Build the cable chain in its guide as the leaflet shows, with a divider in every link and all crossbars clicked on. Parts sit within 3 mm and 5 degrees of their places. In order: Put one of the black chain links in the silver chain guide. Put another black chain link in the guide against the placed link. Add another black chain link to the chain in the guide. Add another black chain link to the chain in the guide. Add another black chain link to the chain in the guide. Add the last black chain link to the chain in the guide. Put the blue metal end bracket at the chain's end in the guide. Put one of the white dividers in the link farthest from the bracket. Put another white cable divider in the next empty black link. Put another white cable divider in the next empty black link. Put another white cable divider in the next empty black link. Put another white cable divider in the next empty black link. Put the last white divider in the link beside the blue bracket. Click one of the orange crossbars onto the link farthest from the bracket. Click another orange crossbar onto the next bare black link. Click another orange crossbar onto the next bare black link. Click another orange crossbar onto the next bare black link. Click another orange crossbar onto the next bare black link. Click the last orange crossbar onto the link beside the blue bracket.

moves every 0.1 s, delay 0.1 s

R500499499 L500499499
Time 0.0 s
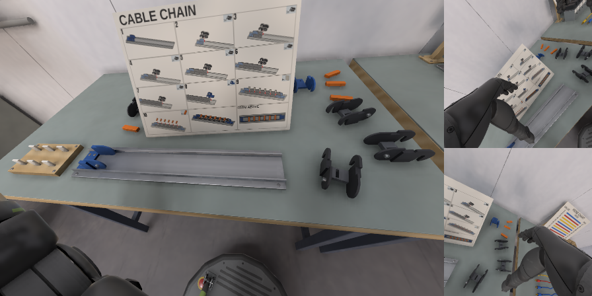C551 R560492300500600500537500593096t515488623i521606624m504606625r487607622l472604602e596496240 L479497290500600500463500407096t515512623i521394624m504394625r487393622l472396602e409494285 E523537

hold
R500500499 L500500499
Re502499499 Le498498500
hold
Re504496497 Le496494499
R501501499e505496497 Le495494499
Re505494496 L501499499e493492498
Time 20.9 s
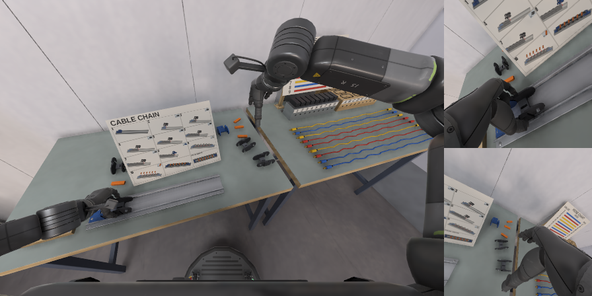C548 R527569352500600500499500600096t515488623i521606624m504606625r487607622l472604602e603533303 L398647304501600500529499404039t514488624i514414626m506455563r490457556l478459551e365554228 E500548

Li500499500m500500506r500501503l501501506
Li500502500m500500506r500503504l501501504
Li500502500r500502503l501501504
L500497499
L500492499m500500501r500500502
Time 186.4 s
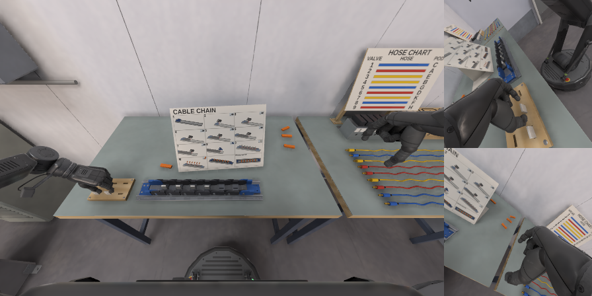C548 R602572316500600500499500600050t515503624i515591625m507544574r490540566l478539559e640561234 L380646320501600500400501495020t515478624i515428626m507457574r490459566l479461559e369559259 E500548

L501503500
hold
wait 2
L500499501t500496500i499506499
L499499501
L500499500501501501500t500496500i500506500
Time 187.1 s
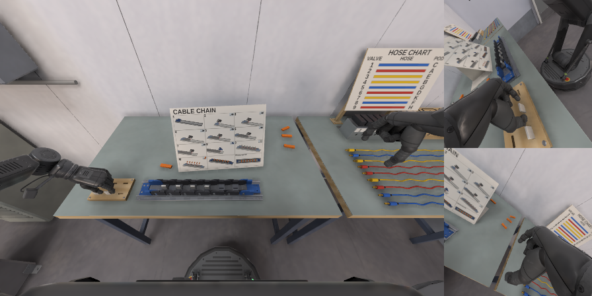C548 R602572316500600500499500600050t515503624i515591625m507544574r490540566l478539559e640561234 L380647320501600500400501495019t515477624i515429626m507457574r490459566l479461559e369559259 E500548

Lt500497500i500504500
L500499500500500500500t500497500i500504500
Lt500497500i501505500
Lt500496500
Lt500496500i501504500
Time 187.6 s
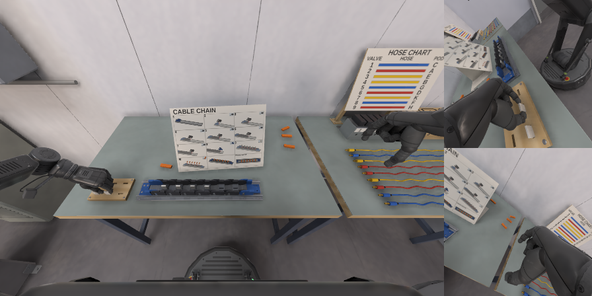C548 R602572316500600500499500600050t515503624i515591625m507544574r490540566l478539559e640561234 L380647320500600500400500496009t515471624i516438625m507457574r490459566l479461559e369559259 E500548

Lt500501500i500501500
Lt500496499i500507498m500500499r500500499
L500497500t501490497i502512496m500500497r500500497l500500498
L500493500t501486496i502514495l501500497
L500488500m500500497r500500497
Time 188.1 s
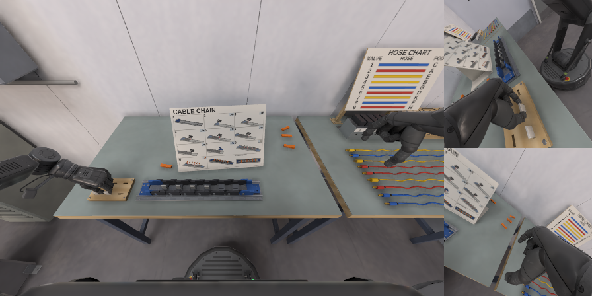C548 R602572316500600500499500600050t515503624i515591625m507544574r490540566l478539559e640561234 L380646320500600500400500496008t515471624i516440625m507457573r490459565l479461559e369559259 E500548

L500485500t501486496i502513496m500500497r500500497l501499497
L500484500m500500497r500500497
L501485501m500500497r500500497l500500498
L501484500m500500497r500500497l500500498
L500483500
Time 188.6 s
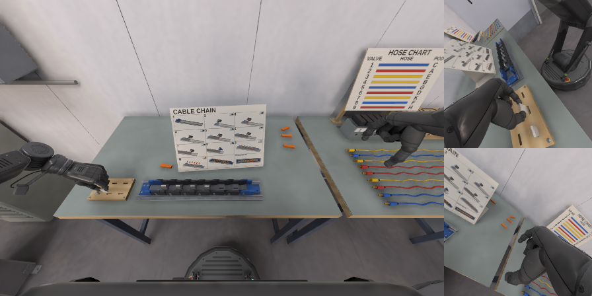C548 R602572316500600500499500600050t515503624i515591625m507544574r490540566l478539559e640561234 L380640320500600501400500496007t515470624i516440625m507457569r490460560l479460555e368557256 E500548

L500486501m500500497r500499497l500499498
L500491500
L500495500t502486496m500500497
Lm500499498r499499499l500499499
L501499501
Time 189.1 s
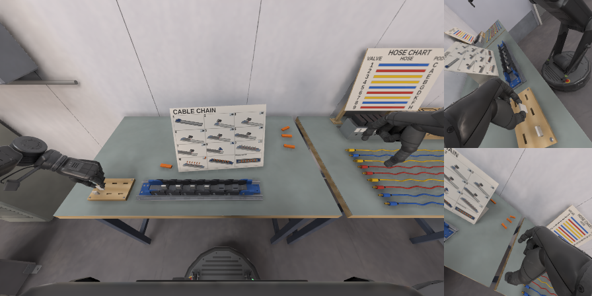C548 R602572316500600500499500600050t515503624i515591625m507544574r490540566l478539559e640561234 L380634320500600500400500496007t515470624i516440625m507456565r491459557l479460552e367556254 E500548

hold
Lm500499499r500499499l500499499
L505499501
L512499501
L523498502499500501500
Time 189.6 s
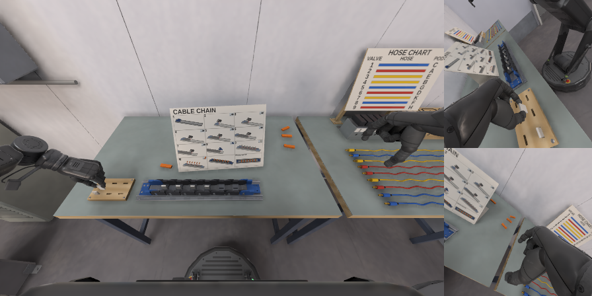C548 R602572316500600500499500600050t515503624i515591625m507544574r490540566l478539559e640561234 L382634320500600500400500496007t515470624i516440625m507455563r490457556l478458551e367556254 E500548

L534497502498500501500e500496502
L546496504498500502500e501495506
L555495504497500502500e503497512
L560495505496500502500e505499518
L562494505495500502500e507497523
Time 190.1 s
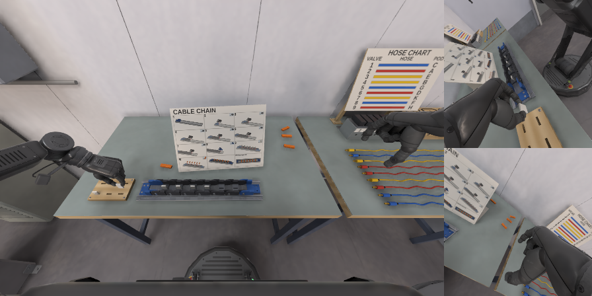C548 R602572316500600500499500600050t515503624i515591625m507544574r490540566l478539559e640561234 L405632322497600495400497496007t515470624i516440625m507455563r490457556l478458551e368554258 E500548

L562495505495500503500e510498527
L562495505495500503500e513496533
L563495505495500503500e518495538
L562494505495500503500e521495539
L562495505495500503500e526496542
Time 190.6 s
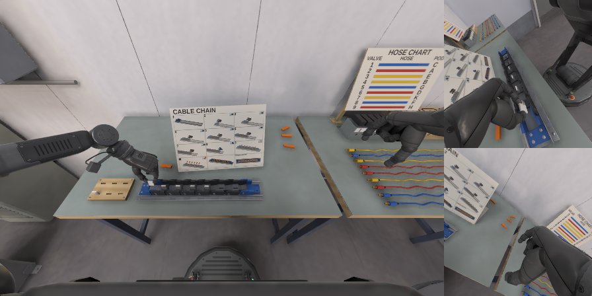C548 R602572316500600500499500600050t515503624i515591625m507544574r490540566l478539559e640561234 L437630325491599486401490497007t515470624i516440625m507455563r490457556l478458551e376552276 E500548

L562495505495499503500e531496543
L562495504495499503500e536494543
L561495504495500503500e539496541
L561495505495500503500e545496540
L561496505495500502500e547497536
